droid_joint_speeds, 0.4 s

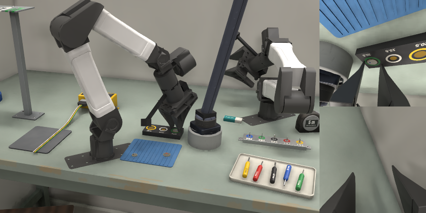R joints -29 -80 161 48 55 115, 256 -261 981, 83 19 -52, 49 -68 54, 75. L joints 87 -19 144 27 95 9, 83 54 868, 12 -46 -88, 97 24 0, 31. Camera -830 567 1368, 83 -41 -38, -45 -89 0

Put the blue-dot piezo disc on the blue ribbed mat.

[0.00, 0.00, 0.00, 0.00, 0.00, 0.00, 0.00, 0.00, 0.00, 0.00, 0.00, -0.02, 0.01, 0.77]
